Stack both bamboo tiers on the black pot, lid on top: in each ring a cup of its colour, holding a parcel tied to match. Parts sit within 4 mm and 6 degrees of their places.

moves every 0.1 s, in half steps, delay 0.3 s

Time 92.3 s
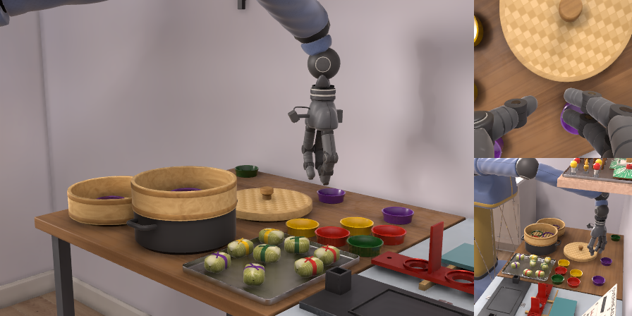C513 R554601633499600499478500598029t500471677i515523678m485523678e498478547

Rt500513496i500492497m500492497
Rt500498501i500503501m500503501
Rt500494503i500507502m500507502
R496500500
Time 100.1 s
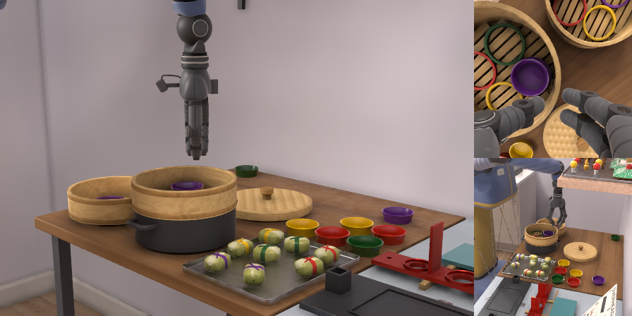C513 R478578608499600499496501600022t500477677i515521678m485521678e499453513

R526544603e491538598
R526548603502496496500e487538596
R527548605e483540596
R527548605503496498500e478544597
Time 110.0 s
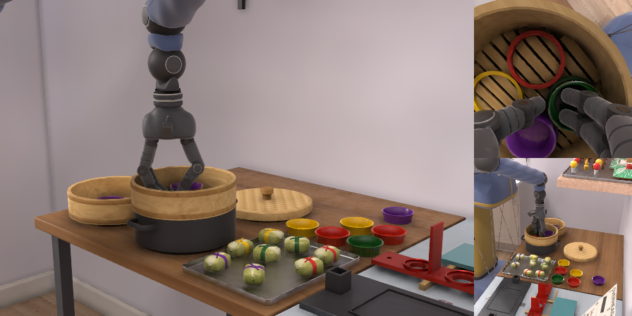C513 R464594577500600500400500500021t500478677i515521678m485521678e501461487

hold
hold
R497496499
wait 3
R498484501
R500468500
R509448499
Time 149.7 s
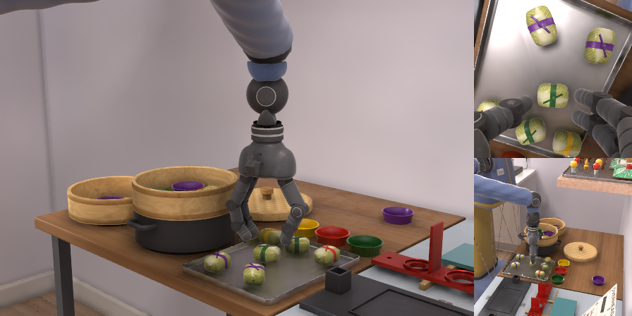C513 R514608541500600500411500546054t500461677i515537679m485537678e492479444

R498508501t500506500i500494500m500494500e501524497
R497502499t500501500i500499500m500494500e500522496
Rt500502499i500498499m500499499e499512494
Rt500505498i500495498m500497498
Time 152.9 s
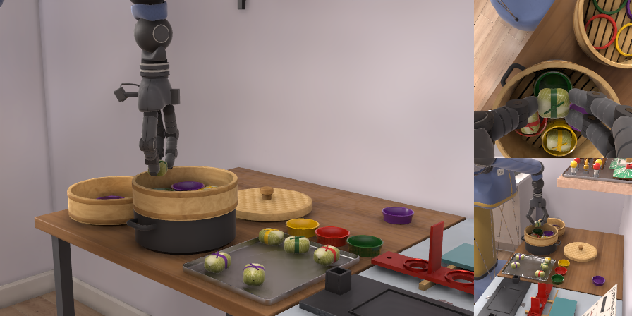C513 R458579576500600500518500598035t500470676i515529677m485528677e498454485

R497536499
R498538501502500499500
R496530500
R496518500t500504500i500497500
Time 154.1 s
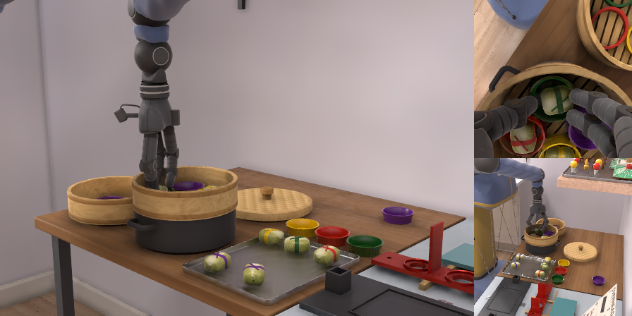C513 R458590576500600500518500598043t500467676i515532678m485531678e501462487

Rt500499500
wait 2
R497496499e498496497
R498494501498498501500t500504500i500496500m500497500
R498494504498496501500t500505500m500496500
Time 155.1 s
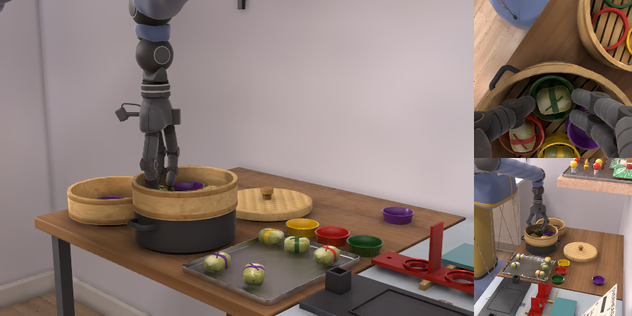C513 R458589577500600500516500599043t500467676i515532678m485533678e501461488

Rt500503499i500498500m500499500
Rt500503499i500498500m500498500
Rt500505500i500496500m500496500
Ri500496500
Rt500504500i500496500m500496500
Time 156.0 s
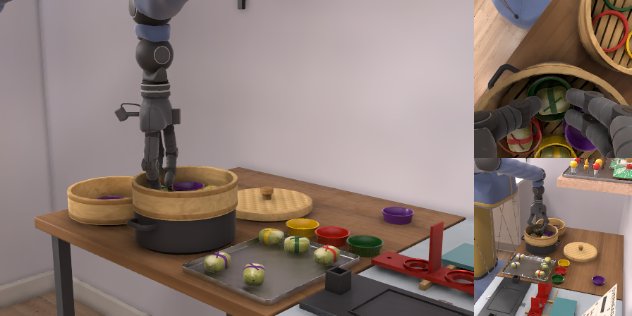C513 R458589577500600500514500599028t500475676i515525678m485526677e501461489

Rt500506500i500501500m500501500
Rt500506499
Rt500502499i500497499m500499500
Rt500503498i500494499m500497499
R497498499i500494499
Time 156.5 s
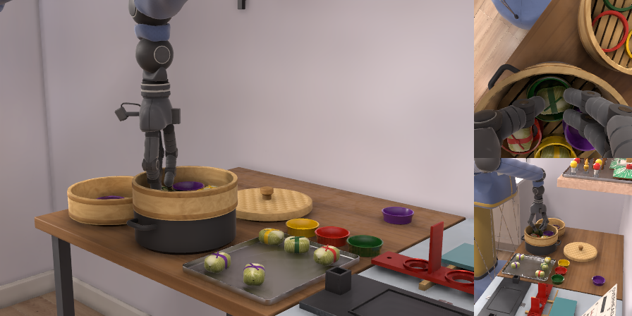C513 R458589577500600500514501599024t500479677i515525678m485526678e501460489

R495498496
hold
R495498496m500498500
hold
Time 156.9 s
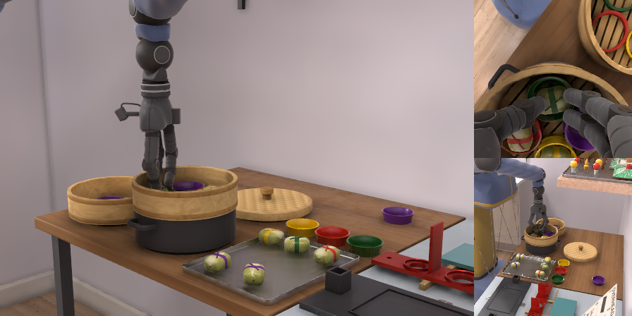C513 R458589577500600500514500599023t500479677i515523679m485525678e501461488

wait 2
Rt500502500i500497499m500499500
Rt500496500i500502499m500503500
Rt500489500i500508499m500507500
Rt500487500i500510500m500508500
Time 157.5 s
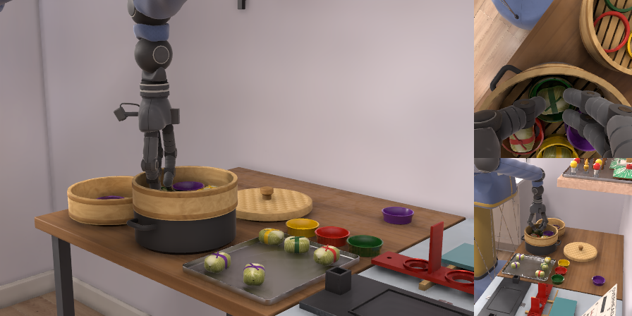C513 R458589576500600500514500599022t500479676i515523678m485524678e501461488

hold
hold
hold
hold
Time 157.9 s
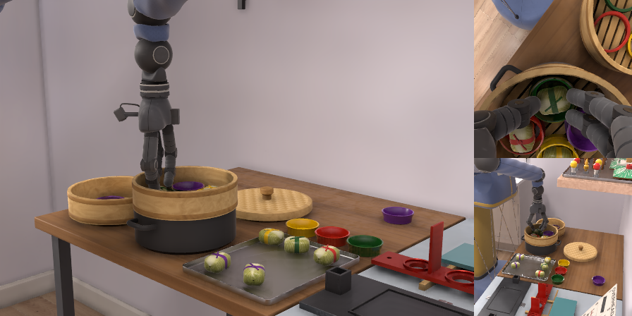C513 R458589576500600500514500599042t500467677i515531678m485531678e501461488

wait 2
R497484499
R499468498
R505450488
R517442474e482476439
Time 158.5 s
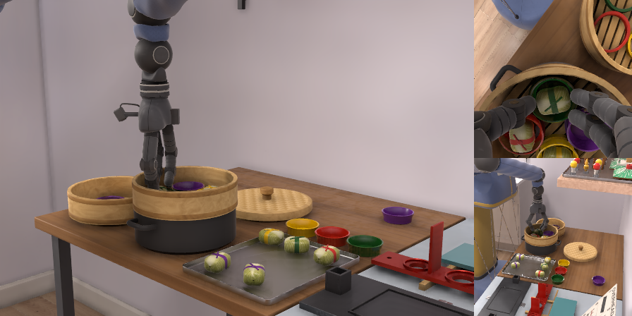C513 R458588576500600500514500599044t500466676i515532678m485532678e500460487

R539450444e477488402
R558464417t500496500i500505500m500505500e472512370
R568478404500498500500t500495500e466530357
R571490400499498498500e462540365
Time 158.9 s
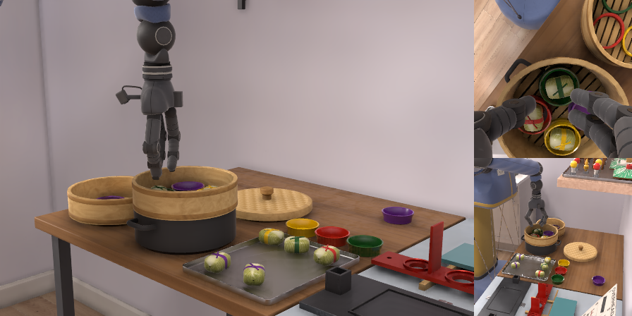C513 R464577567500600500514500599044t500466676i515533678m485533678e497456474

R573502403e461548379
R572514406497498499500e461554391
R572532411e462562401
R568550415498496497500e464562416
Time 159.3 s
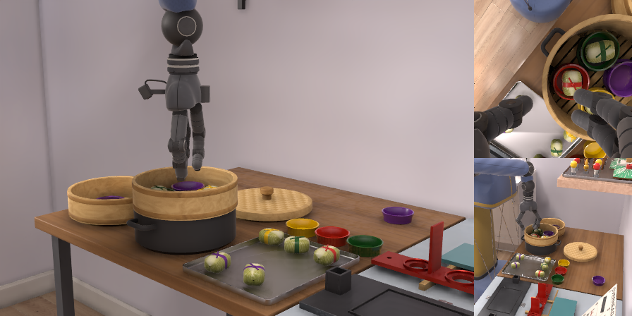C513 R478575548500600501513499599053t500461677i515537678m485537678e488464444

R565568422498496497500e468558431
R560578429498496497500e473552446
R555576440
R547568449499498498500
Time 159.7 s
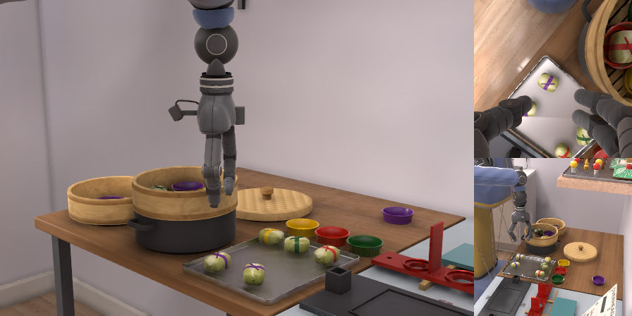C513 R494586529499600501510499599054t500461677i515537678m485537678e480476425

R531550463499498498500
R517528478
R508510490
hold
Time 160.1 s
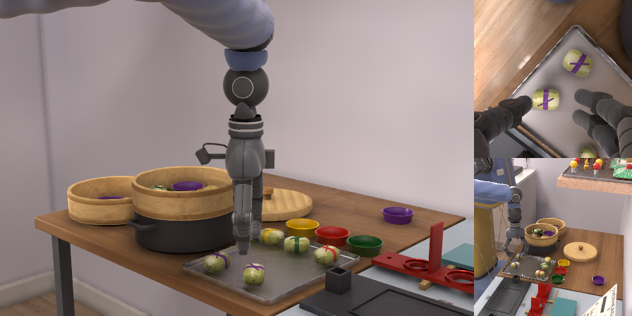C513 R505602517499600500508500600054t500461677i515537678m485537678e476484418

hold
hold
R501508502499498498500
R503520501499496498500
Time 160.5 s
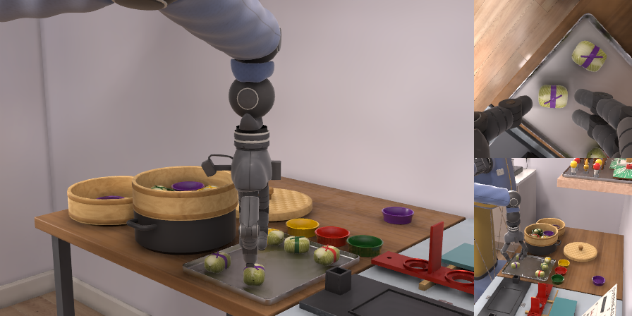C513 R506603516500600500508500600054t500461677i515537678m485537678e476485418

R503530501e502518496
R502534499502498499500t500504500i500496500m500496500
R499530498t500505500i500495500m500495500
R498520501t500505500i500495500m500495500
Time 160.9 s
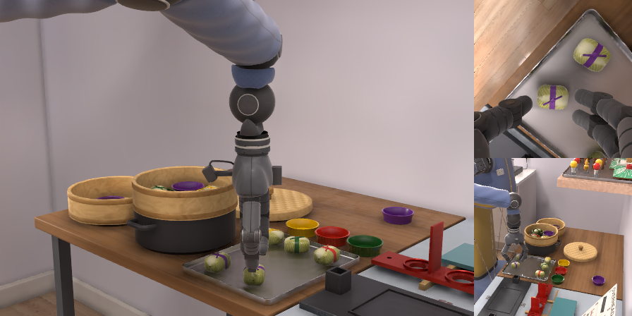C513 R507608516500600500507500600054t500461677i515537678m485537678e477487419

R498508501t500505500i500495500m500495500
R498502501t500500501i500499500m500495500
R497500499500500500500t500499500m500499500
Rt500504499i500497500m500499500
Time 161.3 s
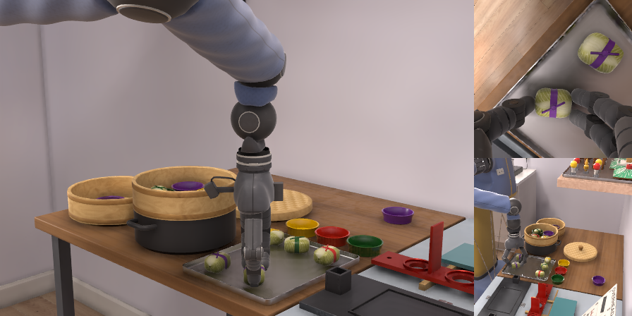C513 R507613516501600500506500600044t500466677i515533678m485532678e477488419

Rt500508498i500495499m500497499
hold
R497494502i500494499m500495499
R497482502t500507499
R497466502
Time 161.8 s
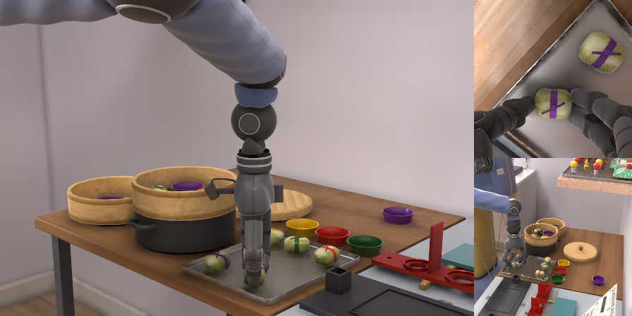C513 R507613516500600500506500600042t500467677i515532678m485531678e477489419

R497436502500498500500
R492410507500494500500
R481402527498480501500e503472505
R473408553497464499500t500506498i500493498m500495499e520458530
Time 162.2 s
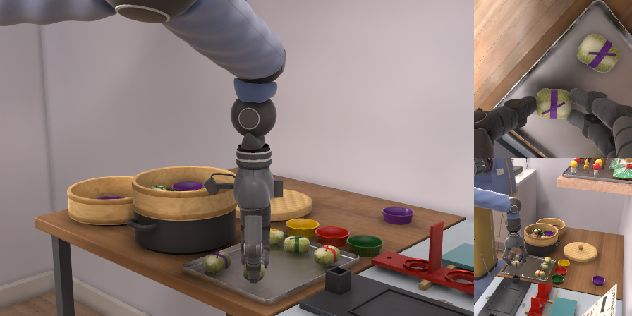C513 R507606516501600501505499600039t500469677i515531678m485530678e476488418

R464416577497448499500e534448557
R454426590498438501500e538442568
R450438600498432501500
R447448603498426501500
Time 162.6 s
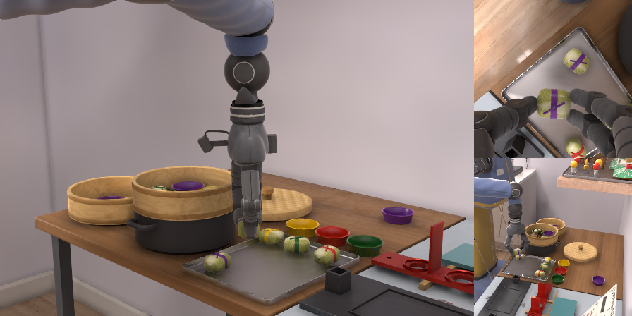C513 R502586527501600500479500598037t500469676i515530678m485529678e480479424

R445462607498424501500
R446472609501424502500e536454604
R444488610501424502500e534458608
R444500610500424500500e532468613
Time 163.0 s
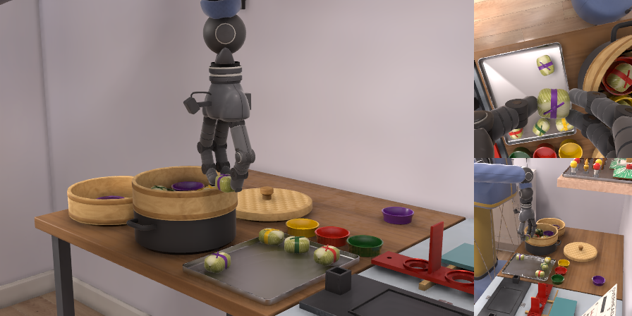C513 R492576546501600499437501577037t500470676i515529678m485528678e490467445

R445510607500426500500e529480615
R448516601501430502500e523488610
R455516585501442502500e517494595
R464514568503454501500e511500573
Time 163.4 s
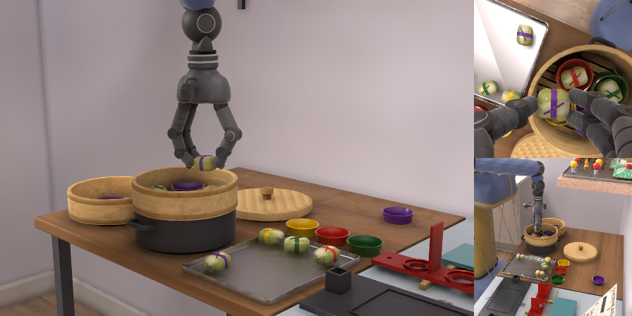C513 R481575570501600499404501529036t500470676i515529678m485528678e497458473

R476508547503468501500
R485502525502480499500
R491500512
hold
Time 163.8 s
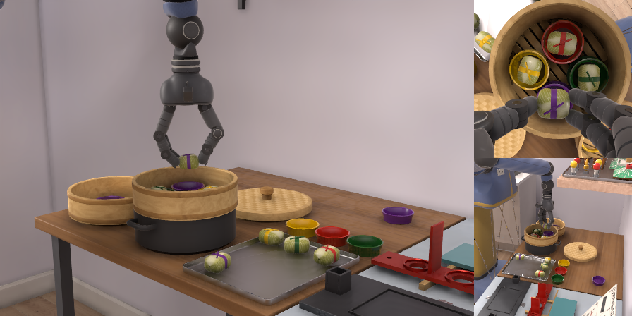C513 R472579588500600499401500488036t500470676i515529678m485528678e500456492

hold
R497496499
hold
hold
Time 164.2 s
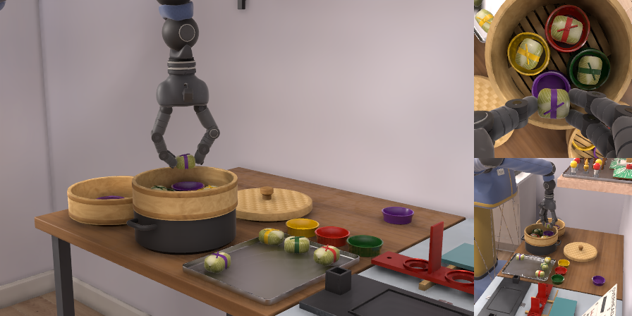C513 R471579590501600500402501483036t500470676i515529677m485528678e500456493

R501512502501500502500
R504528502
R503538501
R500538500
R498528501500500500500
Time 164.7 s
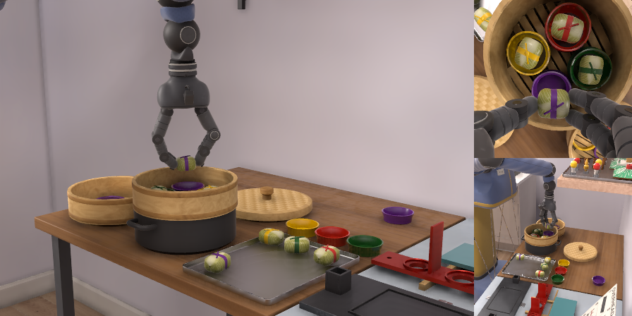C513 R472582590500600500402500483036t500470676i515529677m485528678e501458493

R496518500t500504499i500497499m500497499
R496508500t500501500i500499500m500499500
Rt500499500i500501500m500501500
Rt500498500i500502500m500503500
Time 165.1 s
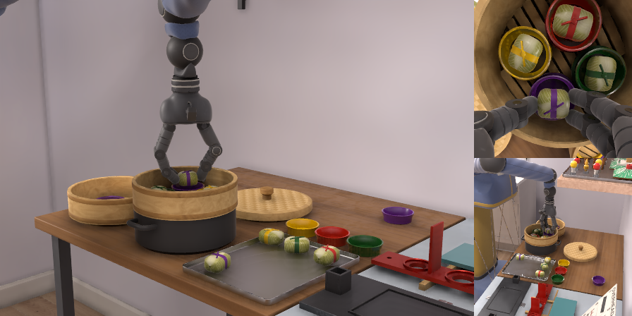C513 R472590590499600500402499483036t500470676i515529677m485528678e502463495

Rt500497500i500503500m500504500
Rt500496500i500504500m500505500
Rt500496500i500504500m500505500
Rt500497500i500504500m500504500
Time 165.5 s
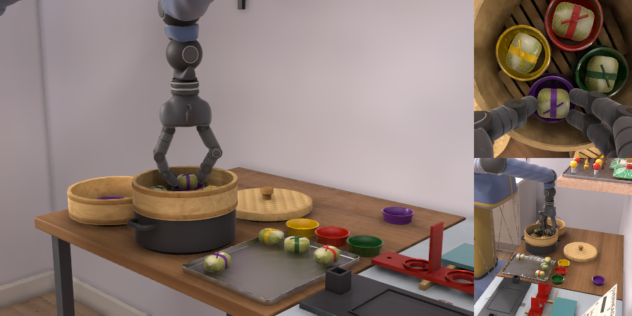C513 R472590590500600500402500483041t500467676i515531678m485530678e502463495

hold
Rt500499500
hold
hold
R498496501
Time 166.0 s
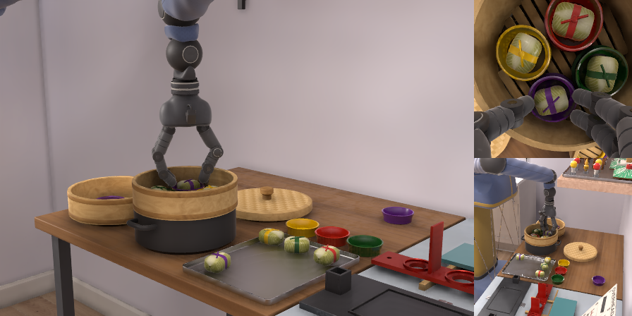C513 R472590590500600500402500483050t500463676i515536678m485535678e502463495

R498494501499498498500t500504500i500496500m500496500e498492504
R498494501499488498500t500505500
R500496500500480500500t500505500i500496500m500496500
R499498498500486500500t500501500i500499500m500499500
Rt500503500i500498500m500498500
Rt500501500i500500501m500500501
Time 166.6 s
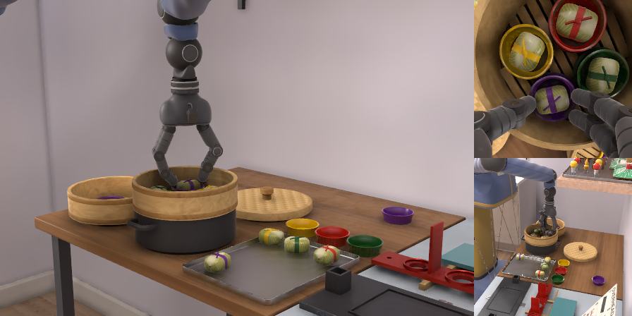C513 R472589590500600500404500473042t500468676i515532678m485532678e502462495

R498496501t500503500i500498500m500498500
Rt500505500i500495500m500495500
hold
Rt500505500i500495500m500495500
Rt500505500i500495500m500495500
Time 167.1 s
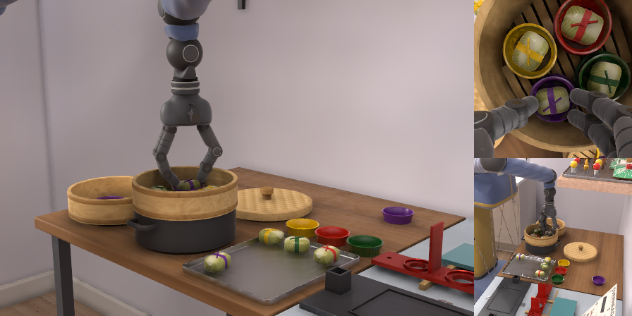C513 R472589590500600500404500473038t500470676i515531678m485530678e502462495

Rt500501500i500495500m500499500
Rt500499500i500495500m500500499
Rt500501500i500499500m500498500
Rt500504499i500498499m500497499
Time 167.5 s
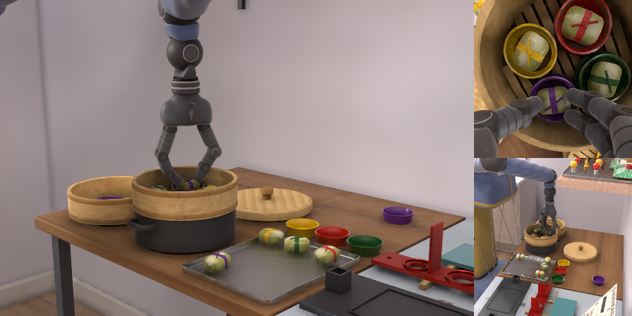C513 R472589590500600500404500473028t500475677i515524678m485526679e502461495

hold
hold
R495498499t500503499
R492498498
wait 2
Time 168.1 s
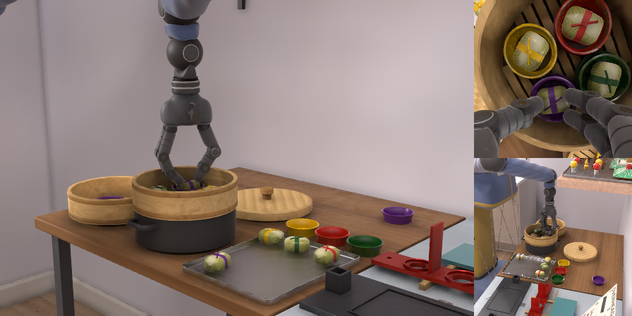C513 R472589590500600500404500473025t500476676i515523678m485525678e502462495

hold
Rt500501500i500500499m500499500
Rt500496500i500504500m500503500
Rt500490501i500508501m500507501
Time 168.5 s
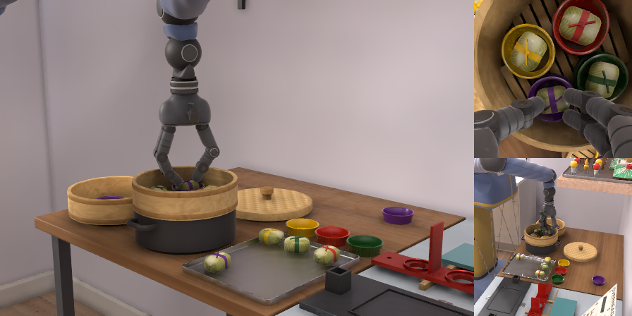C513 R472589590500600500404500473024t500477676i515523678m485524678e502462495

Rt500489501i500509501m500508501
Rt500492500
Rm500503500
Rt500499500
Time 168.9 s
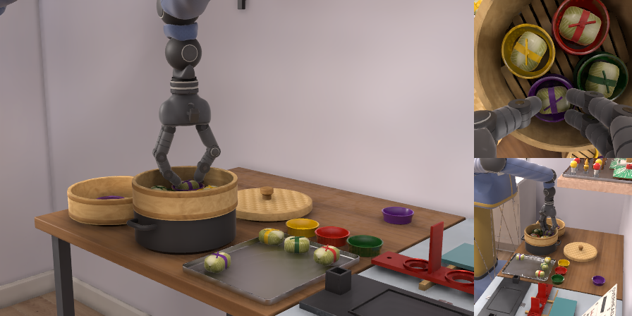C513 R472589590500600500404500473040t500468677i515530678m485531678e502462495

hold
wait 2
R498482501
R495464503500498500500
R486446508
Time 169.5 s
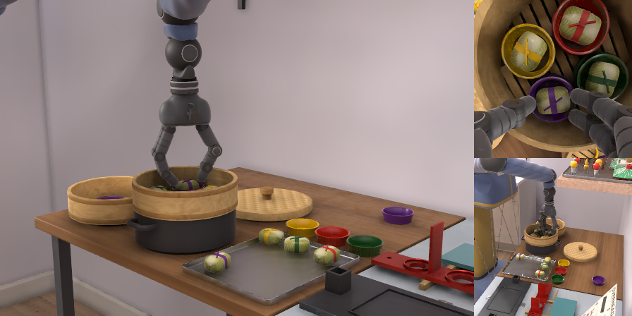C513 R472589590500600500404500473044t500466677i515532678m485533678e502462495

R471440517500498500500e489464513
R443456541500494500500e492466549
R416482559498492501500t500496500i500504500m500504500e495482589
R404510569t500488500i500513500m500512500e496500611
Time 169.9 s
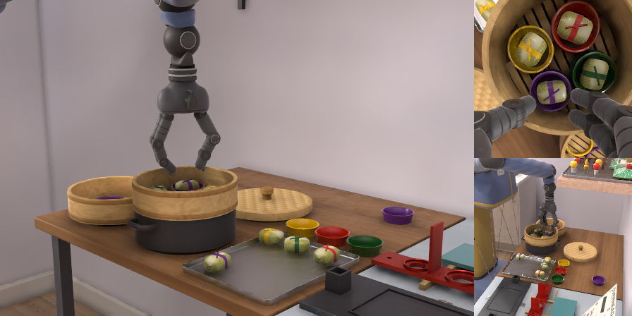C513 R469579592500600500404500472044t500466677i515532678m485533678e500455496

R399530569500498500500t500480500i500520500m500520500e496516619
R398548563500500500500t500475500i500525500m500525500e495530621
R402556558500504500500t500474500i500526500m500527500e492540619
R410560551501506502500t500474499i500527499m500527499e489548607
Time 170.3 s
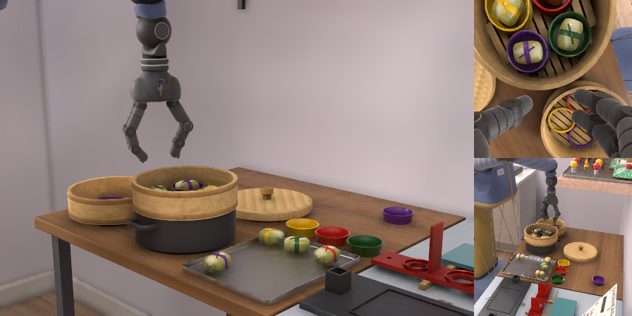C513 R450581606500600499405500468067t500454677i515544679m485544679e499453520

R422556544503506501500t500480500i500521499m500521499e487548592
R445540533t500487500i500515499m500514499
R466524520t500492500
R483510507t500495500i500503500
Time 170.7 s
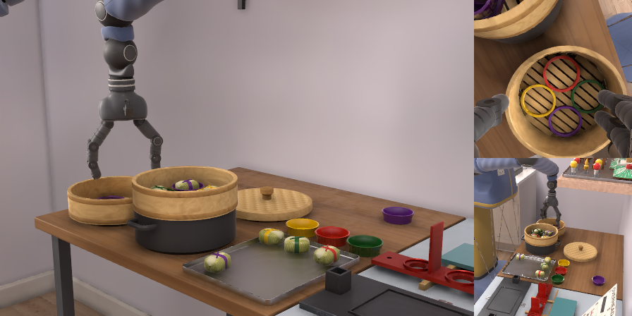C513 R429595619500600499404500472136t500420677i515579678m485579678e495462546

hold
Rt500501500
Rt500501500
R498500501500502500500
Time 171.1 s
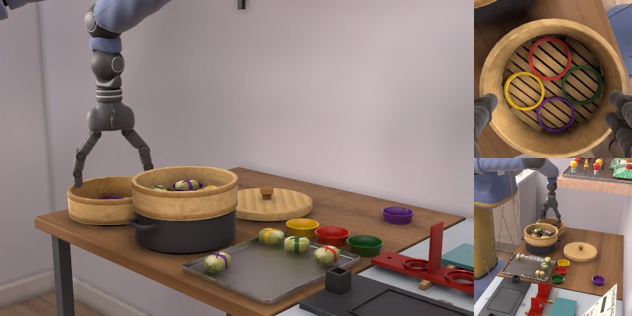C513 R426597620500600500404500472147t500414677i515584678m485583678e494465552

R500508500
R501520497
R500532496
R499538498t500496500i500504500m500505500
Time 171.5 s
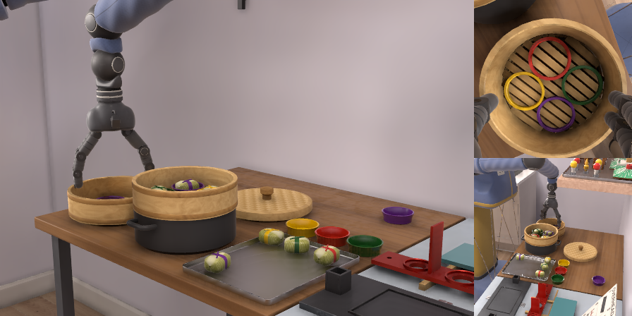C513 R426598620500600500404500473146t500415677i515584678m485583678e495466552

R498532501t500490498i500513497m500513497
R496522500t500489496i500513496m500513496e502516503
R496512500
R497504499500502500500t500490495i500508496m500508496
